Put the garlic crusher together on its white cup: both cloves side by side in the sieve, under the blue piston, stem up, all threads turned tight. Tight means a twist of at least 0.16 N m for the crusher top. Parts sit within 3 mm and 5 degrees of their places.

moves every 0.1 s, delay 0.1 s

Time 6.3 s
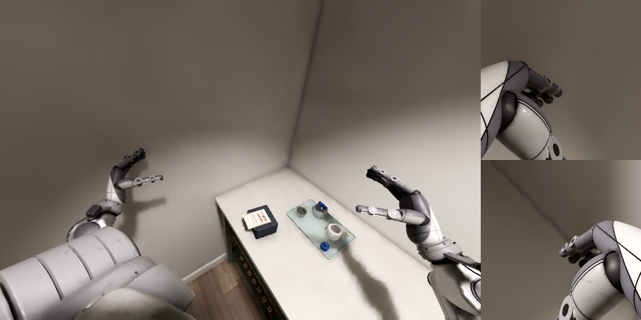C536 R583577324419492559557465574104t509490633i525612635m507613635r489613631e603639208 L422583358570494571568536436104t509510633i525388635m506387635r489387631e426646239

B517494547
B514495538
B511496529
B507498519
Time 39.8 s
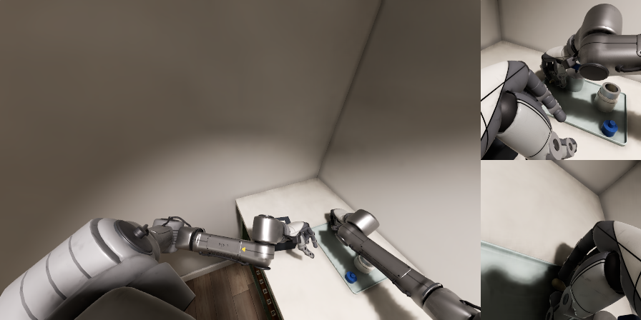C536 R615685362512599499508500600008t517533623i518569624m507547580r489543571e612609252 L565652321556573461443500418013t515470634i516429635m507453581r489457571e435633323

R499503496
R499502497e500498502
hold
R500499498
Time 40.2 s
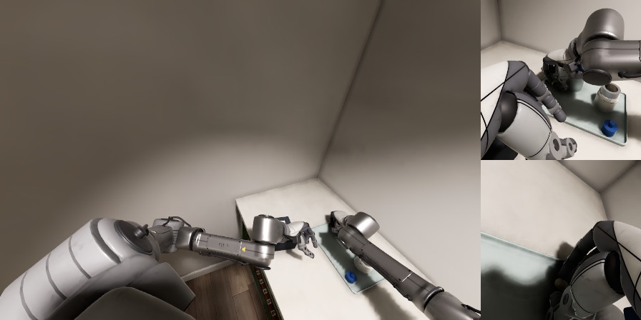C536 R615686361512599499508500600008t517533623i518568624m507547580r489543571e612609252 L565652321556573461443500418013t515470634i516429635m507453581r489457571e435633323

Rt500501499
Rt501505500i501496500
Rt501505500i501495500
Rt501505500
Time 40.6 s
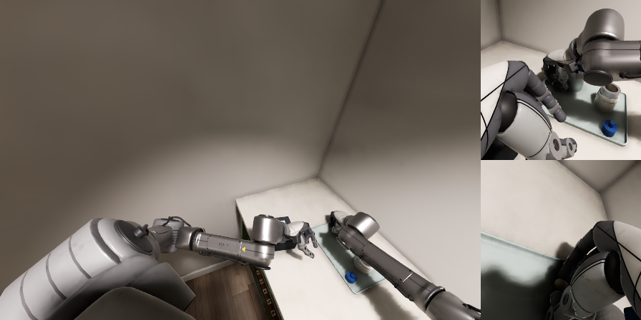C536 R615686361511599499508500600004t517536622i519566624m507547580r489543571e612609252 L565652321556573461443500418013t515470634i516429635m507453581r489457571e435633323

Rt501505500i500495500
Rt501505500i500495500
Rt500501499i500499499
Rt500502499i500499499m500500498r500500498
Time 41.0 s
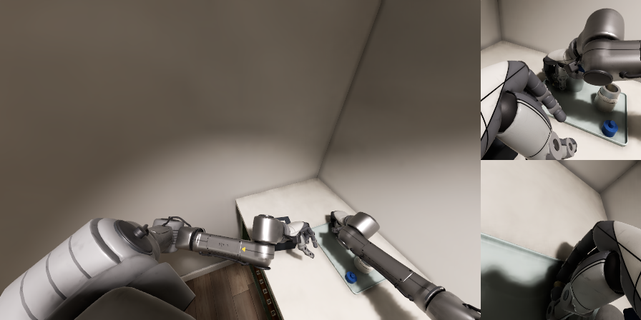C536 R615686361511599499508500600000t518540623i519563624m507547580r489543571e613609252 L565652321556573461443500418013t515470634i516429635m507453581r489457571e435633323

Rt501504498i501496498m500500497r500500497
R499493499t500504499m500500497r500500497
R499483498m500500497r500501498
R500469498
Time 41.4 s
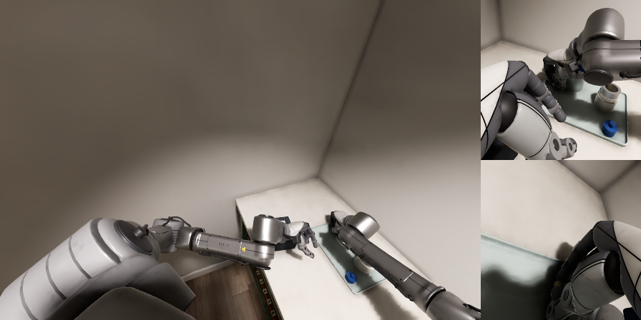C536 R615684361511599499508500600000t518540622i519563624m507547577r489544568e614607251 L565652321556573461443500418013t515470634i516429635m507453581r489457571e435633323

R501456497
R505454487498501500500
R510461472496503500500
R515473460495505501500e527482473
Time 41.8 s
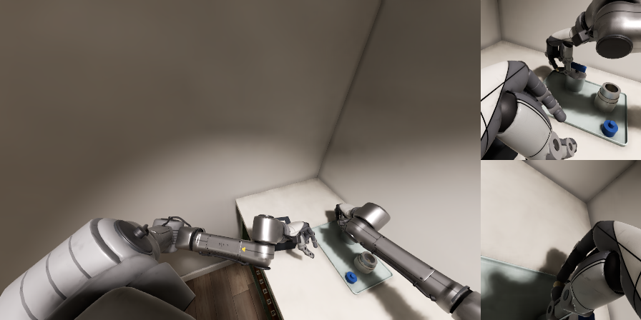C536 R617667357512599498510501600000t518540622i519563624m507547575r489544567e624600245 L565652321556573461443500418013t515470634i516429635m507453581r489457571e435633323

R519486452494506502500e525486469
R520495450493507502500e521490468
R520499450493507501500
R515503459494505501500
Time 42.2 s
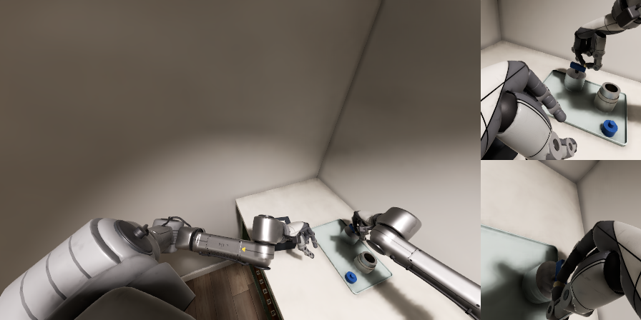C536 R624662337510599489519509598000t518540622i519563624m507547575r489544567e634595229 L565652321556573461443500418013t515470634i516429635m507453581r489457571e435633324

R509509473495503501500
R505510486497502501500
hold
R500501498
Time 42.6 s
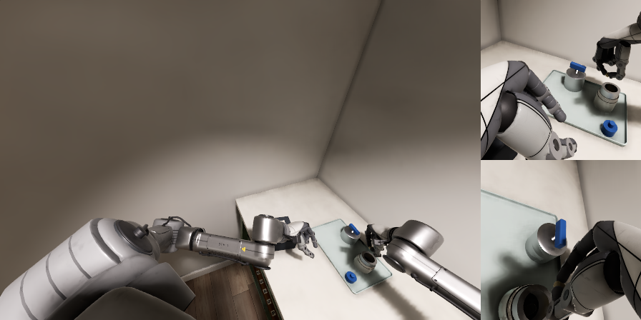C536 R629665327508598483523514596000t518540622i519563624m507547575r489544567e635596224 L565652321556574461443500418013t515470634i516429635m507453581r489457571e435633324

hold
hold
hold
R494501495
R490504491
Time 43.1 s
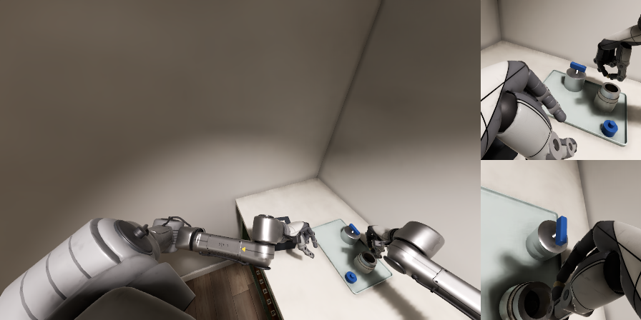C536 R628665326508598483523515596000t518540622i519563624m507547575r489544567e635596224 L565652321556574461443500418013t515470634i516429635m507453581r489457571e435633324

R492507492
R496507495
hold
R498502499t500503499i500498499r500500499
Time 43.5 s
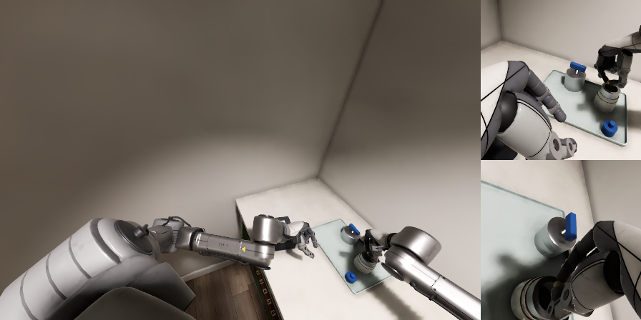C536 R626668324508598483523515596000t518540622i519563624m507547575r489544567e635598222 L565652321556573461443500418013t515470634i516429635m507453581r489457571e435633324

Rt500501500i500499500
Rt500499500i500501500r500500501
Rr500500501
Rt500499500i500501500
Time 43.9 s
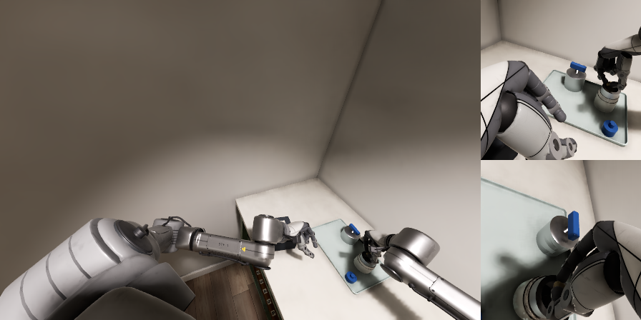C536 R625669324508598483523515596000t518539623i519564624m507547575r489544567e635598222 L565652321556573461443500418013t515470634i516429635m507453581r489457571e435633324

Rt500499500i500501500
Rt500496500i500503500
Rt499495500i499504500m500500503r500499502
Rm500500504r500499503
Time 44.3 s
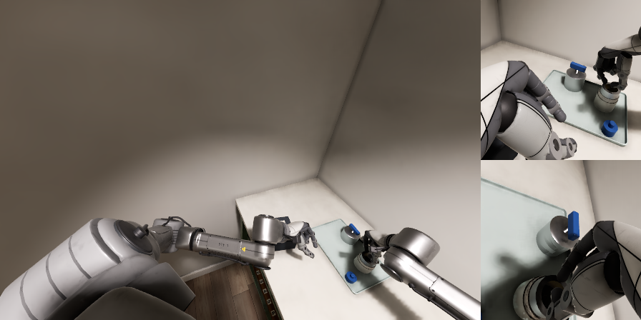C536 R625669324508598483523515596003t517537623i519566624m507547575r489544568e635598222 L565652321556573461443500418013t515470634i516429635m507453581r489457571e435633324

hold
R501497498500501501500m500500502 L501500499
R507490494502505505500r500500501 L510505499
R516483489506510511500 L522511498499501499500e520503501
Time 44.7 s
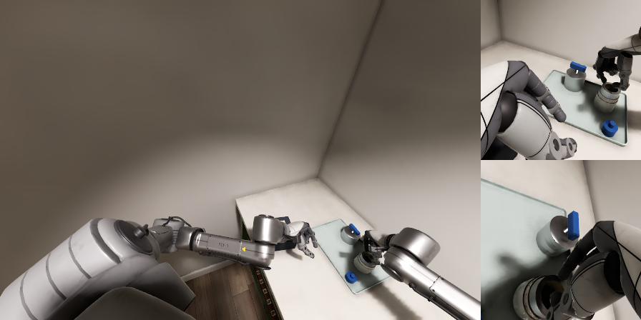C536 R626668323506598483524515596007t517534623i518568624m507546579r489543571e636597220 L566652321556573461443500418013t515470634i516429635m507453581r489457571e437634323

R525481483510516518500 L533516497498503497500
R530483479513519522500 L540519497498503497500
R532485477515520522500e506497454 L542521496498503497500
R531486476517520522500 L540520496498503497500
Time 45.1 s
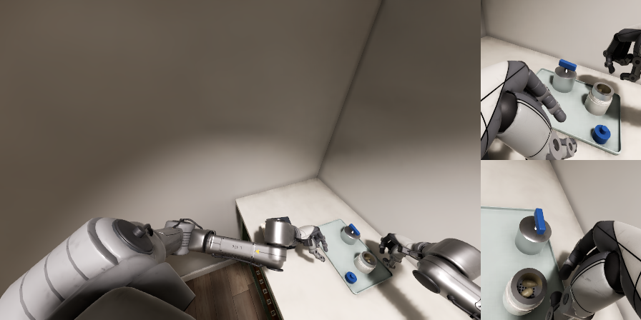C536 R636661317477597501544509589007t517534623i518568624m507546579r489543571e639596202 L581660320556570457440500420013t515470634i516429635m507453581r489457571e451637322

R529487476519519521500 L533516498498502497500
R528487477520519519500 L524511499499501498500
R527488477520518517500 L512506499
R523490480518516514500 L503501500500500499500
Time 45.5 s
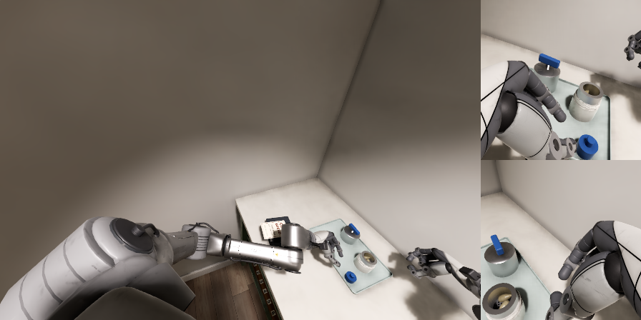C536 R648654308454581537566503575007t517534623i518568624m507546579r489543571e636598182 L594667319557568453437500422013t515470634i516429635m507453581r489457571e460638320

R512494488511510508500
hold
R498500501501500500500
hold
